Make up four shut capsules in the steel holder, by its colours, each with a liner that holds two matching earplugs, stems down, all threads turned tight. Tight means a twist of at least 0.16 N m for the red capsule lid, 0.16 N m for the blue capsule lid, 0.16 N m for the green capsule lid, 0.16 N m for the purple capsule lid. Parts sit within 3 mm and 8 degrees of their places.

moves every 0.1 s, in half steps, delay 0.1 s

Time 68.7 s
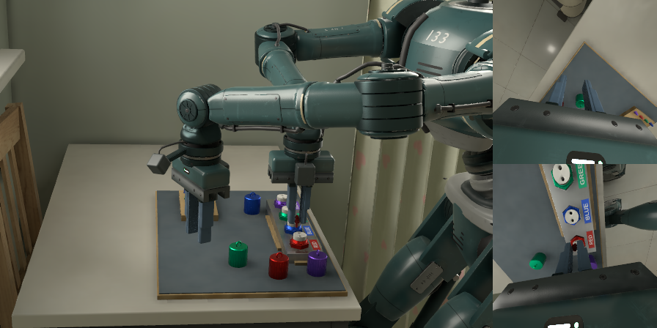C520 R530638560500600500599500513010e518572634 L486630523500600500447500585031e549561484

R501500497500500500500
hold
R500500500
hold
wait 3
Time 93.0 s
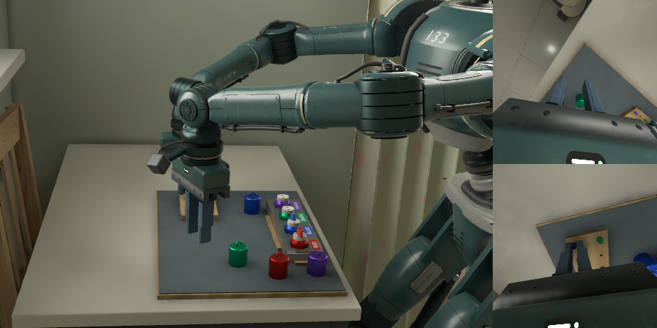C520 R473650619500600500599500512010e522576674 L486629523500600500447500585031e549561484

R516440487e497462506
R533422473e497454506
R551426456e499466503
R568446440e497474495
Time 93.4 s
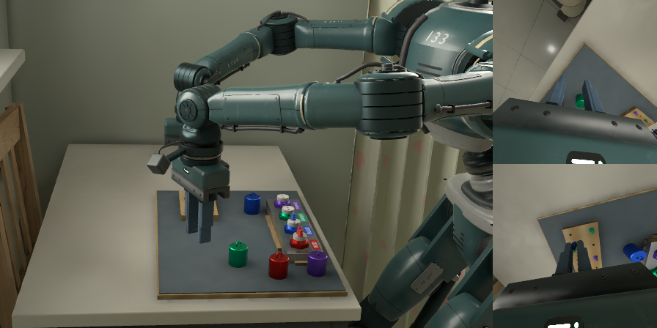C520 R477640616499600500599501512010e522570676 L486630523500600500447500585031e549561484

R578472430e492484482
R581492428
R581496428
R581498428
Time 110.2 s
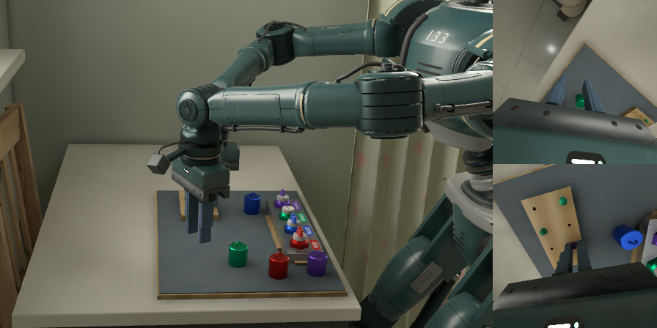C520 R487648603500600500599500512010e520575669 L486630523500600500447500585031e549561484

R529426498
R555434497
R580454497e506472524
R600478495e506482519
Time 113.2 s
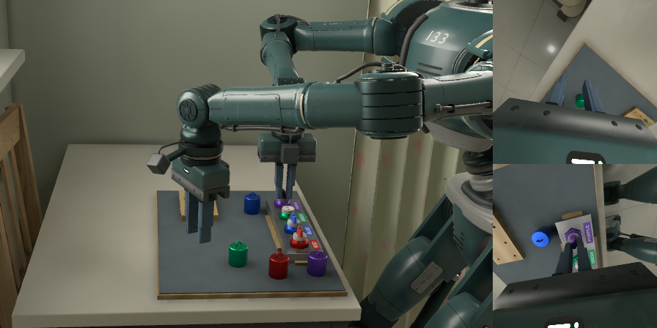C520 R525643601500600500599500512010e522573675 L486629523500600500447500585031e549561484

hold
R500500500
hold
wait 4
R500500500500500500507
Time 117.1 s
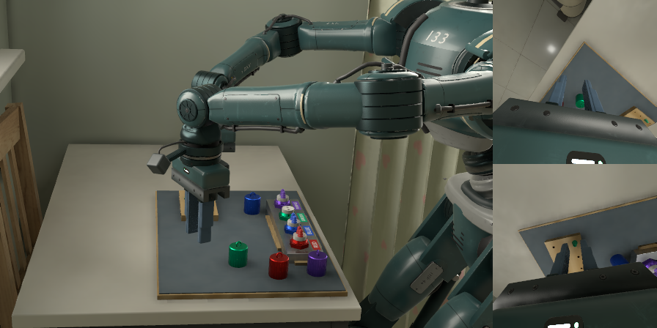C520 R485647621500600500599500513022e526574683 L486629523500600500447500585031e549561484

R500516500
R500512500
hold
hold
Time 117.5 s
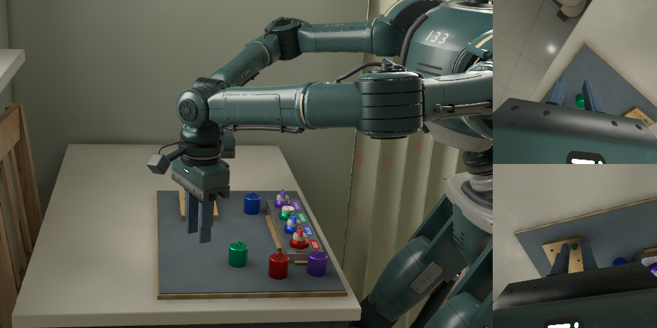C520 R485650621500600500599500512022e526576682 L486629523500600500447500585031e549561484

R500500500500500500486
hold
hold
hold
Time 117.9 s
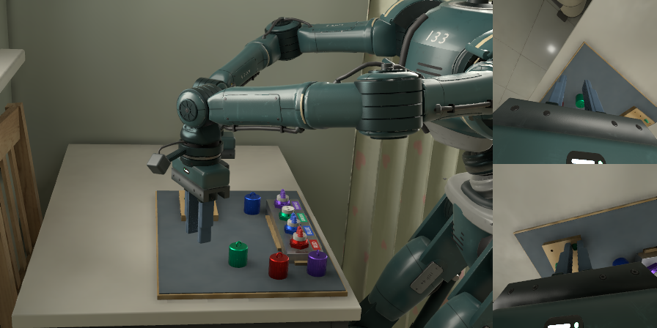C520 R485650621500600500599500512010e526576682 L486629523500600500447500585031e549561484

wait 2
R500486500e498486501
R504468498
R516444487
R534432475
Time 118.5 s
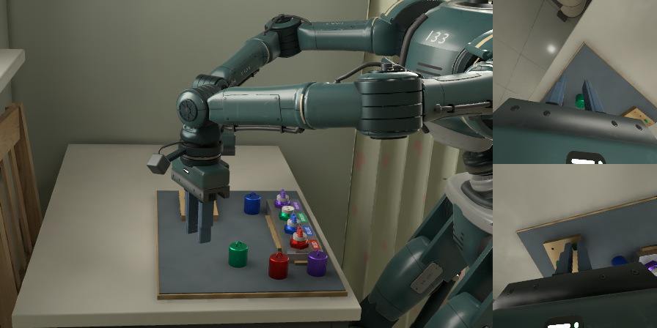C520 R485646621500600500599500512010e525572683 L486630523500600500447500585031e549561484

R555442459
R572464444
R584484433
R588494431
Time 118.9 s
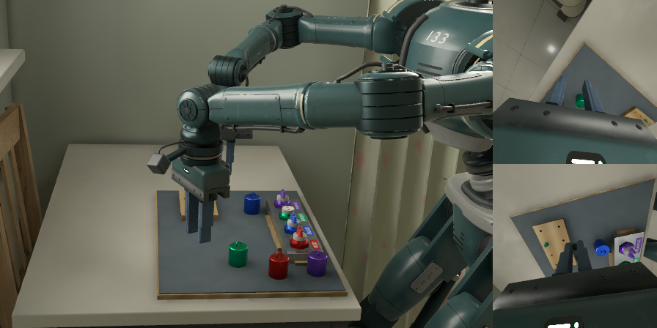C520 R495636613500600500599500512010e525569682 L486629523500600500447500585031e549561484

R589500433
R589502433
R583506436
R574512443e484508445
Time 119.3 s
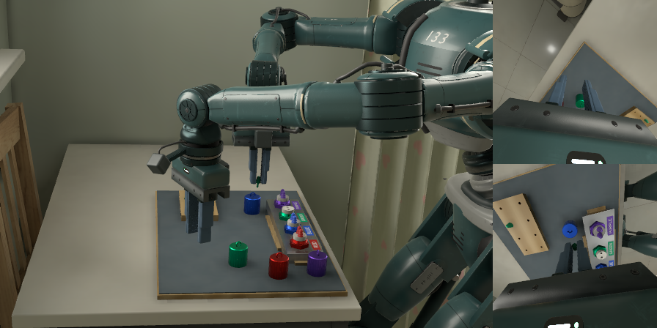C520 R513635599500600500599500512010e521569674 L486629523500600500447500585031e549561484

R553514459e489506458
R534514475
R517510489
hold
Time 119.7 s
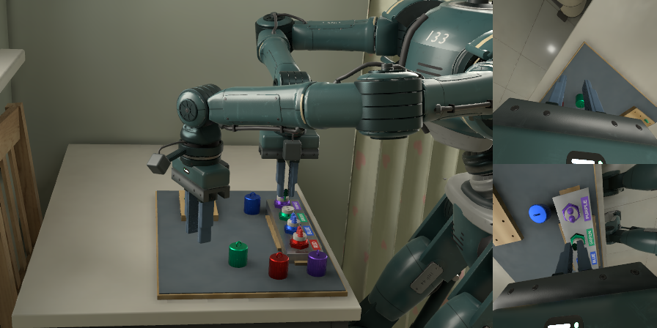C520 R526638590500600500599500512010e519572664 L486629523500600500447500585031e549561484

hold
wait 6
R502500499
R502502499
R502504499
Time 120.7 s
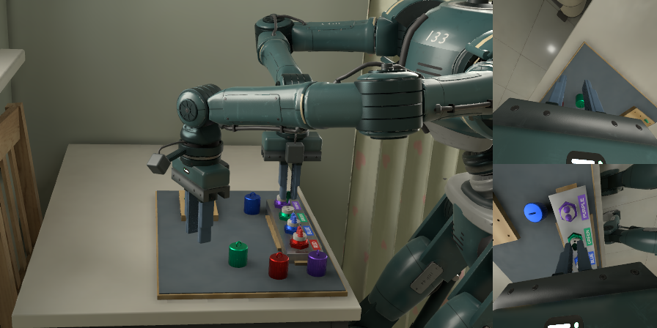C520 R526638589500600500599500512010e519572664 L486629523500600500447500585031e549561484

R502506499
R500506500
R500508500
R500508500
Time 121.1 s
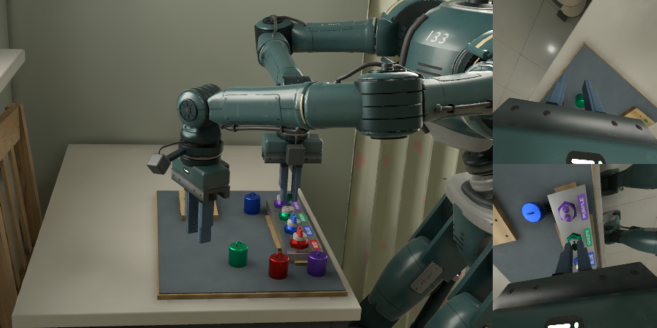C520 R526640589500600500599500512010e519572664 L486629523500600500447500585031e549561484

R500506500
R500506500
R500510500
R500512500
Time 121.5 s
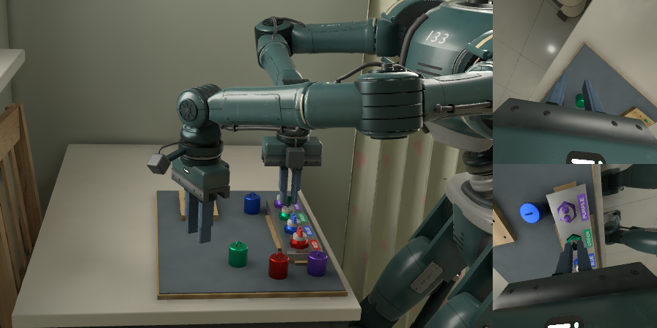C520 R527641589500600500599500512010e519573664 L486629523500600500447500585031e549561484

R498512501
R500508500
R500504500
hold
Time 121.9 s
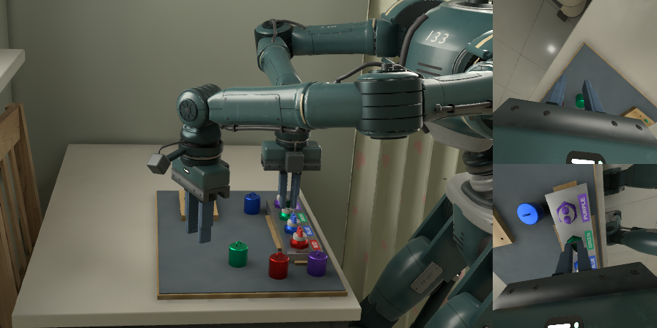C520 R526643589500600500599500512010e519574664 L486629523500600500447500585031e549561484

hold
R500502500500500500507
hold
hold
hold
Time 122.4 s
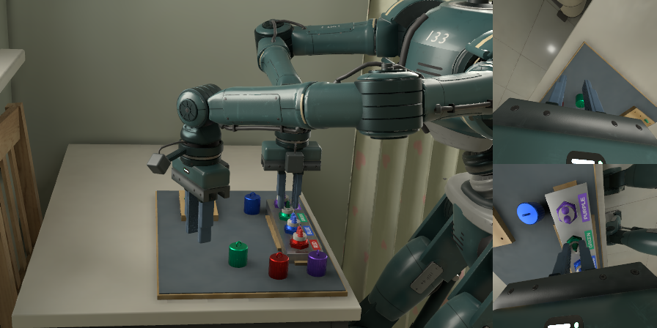C520 R526643589500600500599500512017e519574664 L486629523500600500447500585031e549561484

R500494500
R500480500
R498466501
R495460503
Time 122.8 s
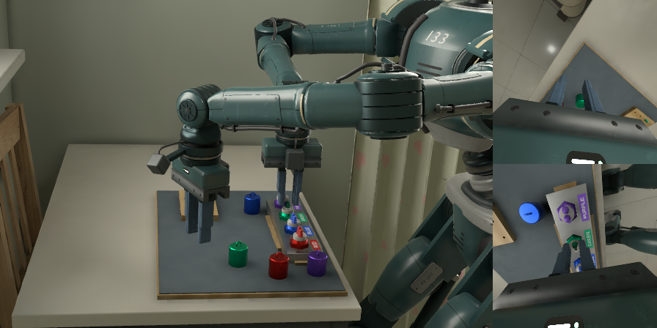C520 R526641589500600500599500512017e519573664 L486630523500600500447500585031e549561484

R482468508500500500505
R460484515
R436496524
R414500534
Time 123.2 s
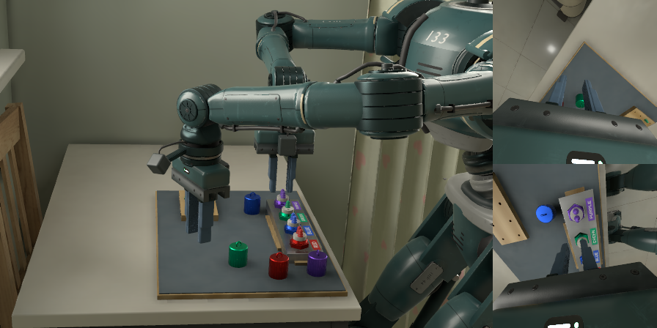C520 R521635592500600500599500512022e519570666 L486629523500600500447500585031e549561484

R401500540
R397500541
R395504542
R395510542
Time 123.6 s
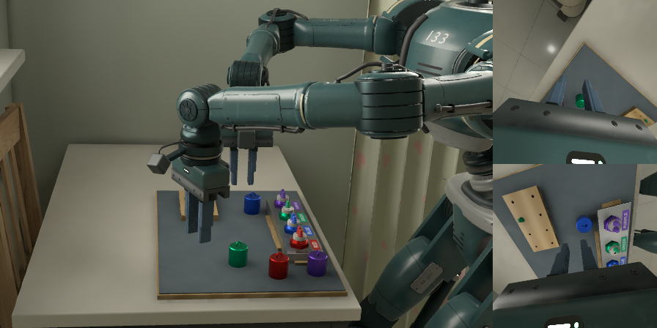C520 R500635600501600500599499512022e521569672 L486629523500600500447500585031e549561484

R400520541
R405534539
R422538529
R447532520
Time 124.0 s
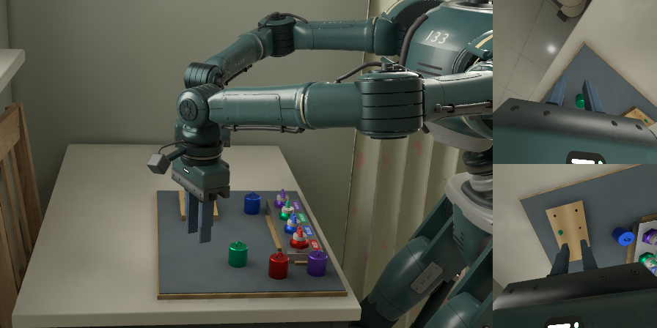C520 R480640608501600500599499512022e521572671 L486629523500600500447500585031e549561484

R471518509
R489508504
hold
hold
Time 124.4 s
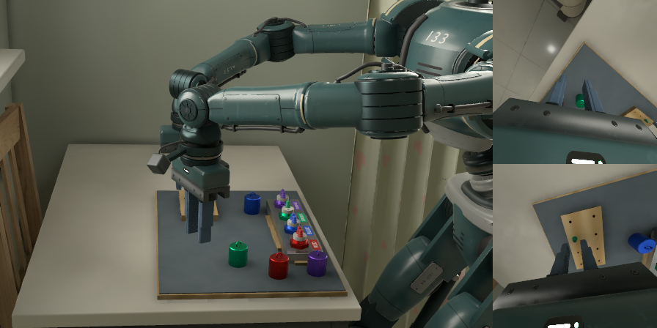C520 R475644610501600500599499512022e520574669 L486629523500600500447500585031e549561484

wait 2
R500504500
R500508500
R500514500
R502520499
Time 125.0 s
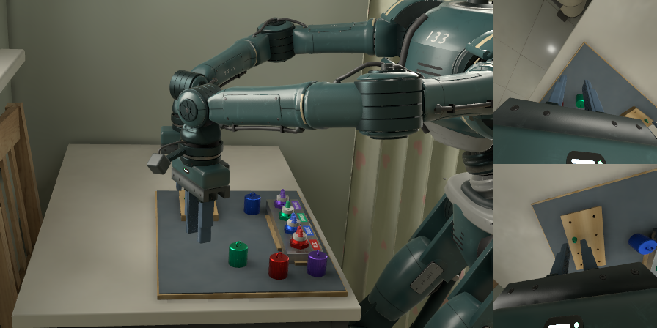C520 R475645610500600500599500512022e520574669 L486629523500600500447500585031e549561484

R502524499
R500522500
R500516500
R500512500
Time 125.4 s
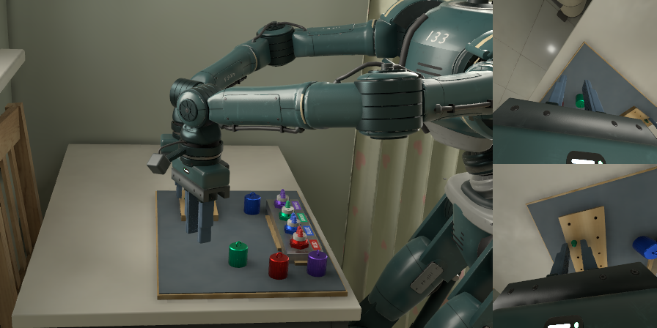C520 R475649610500600500599500512022e520577668 L486629523500600500447500585031e549561484

hold
hold
R498502501500500500486
hold
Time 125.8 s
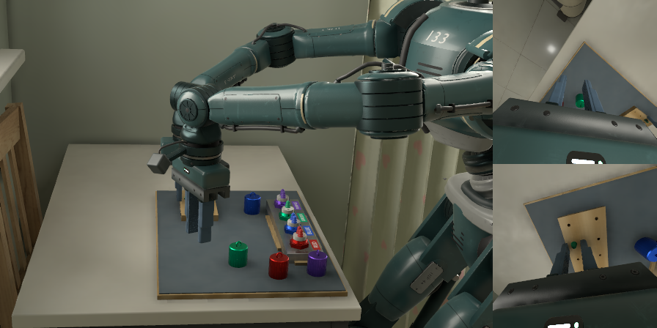C520 R475650610500600500599500512022e520577668 L486629523500600500447500585031e549561484

hold
hold
hold
hold
R503488501
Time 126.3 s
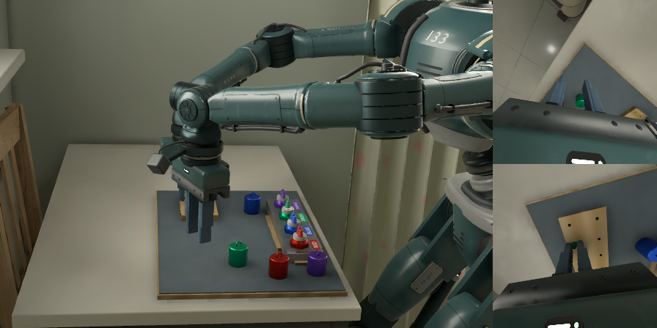C520 R475650610500600500599500513010e520577668 L486629523500600500447500585031e549561484

R506470499
R518442492e497462511
R536428483e499454514
R559438470e501464513
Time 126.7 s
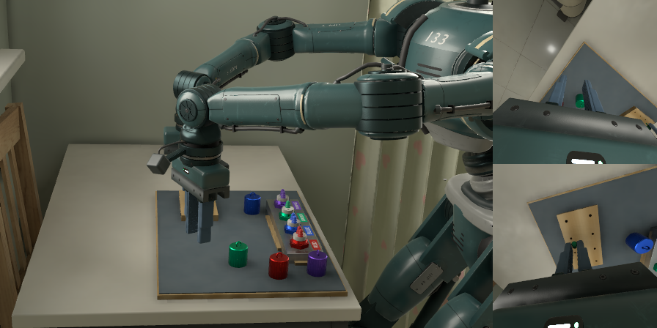C520 R479640608500600500599500513010e520571670 L486630523500600500447500585031e549561484

R577458462e502484508
R591482457e500496500
R594492455e498498492
R599502455e496498489
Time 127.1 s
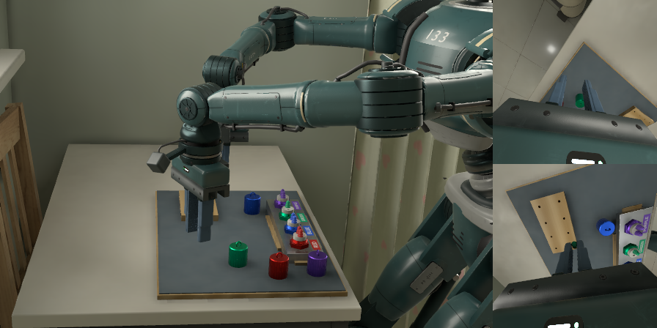C520 R494635601500600500599500512010e520568671 L486629523500600500447500585031e549560484

R596500454e494500481
R596502454
R591500454
R583500459
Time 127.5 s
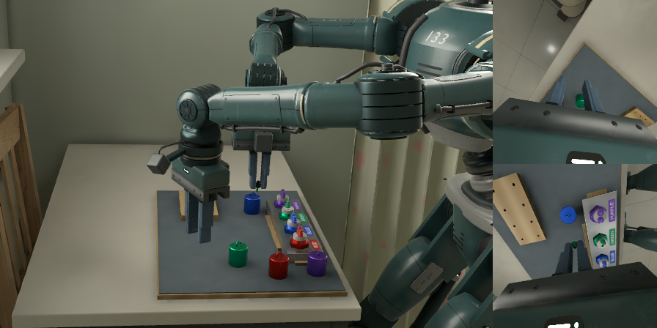C520 R516635590500600500599500512010e519569666 L486629523500600500447500585031e549561484

R571502468
R548508479
R526514488
R509518495
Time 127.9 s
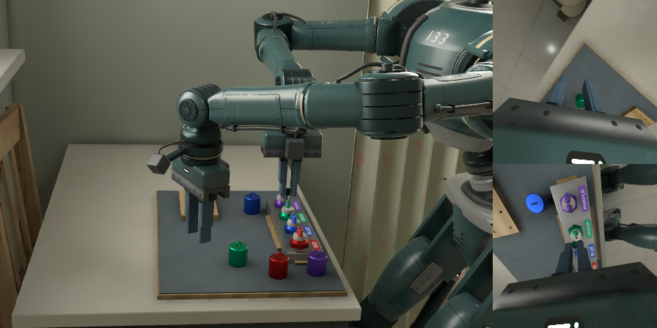C520 R526636586500600500599500512010e518570661 L486629523500600500447500585031e549561484

R504516498
R500510500
hold
hold
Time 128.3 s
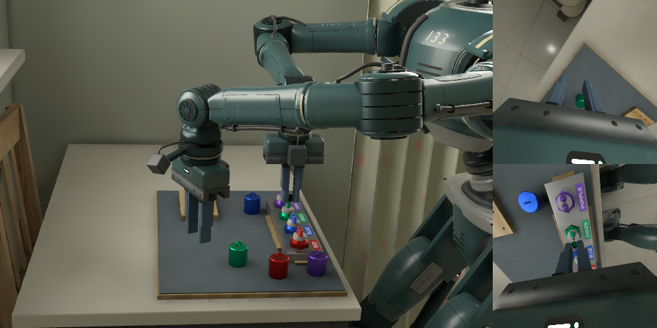C520 R527638585500600500599500512010e518572660 L486629523500600500447500585031e549561484

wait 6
R500502500
R500506500
R503510501
R503510501
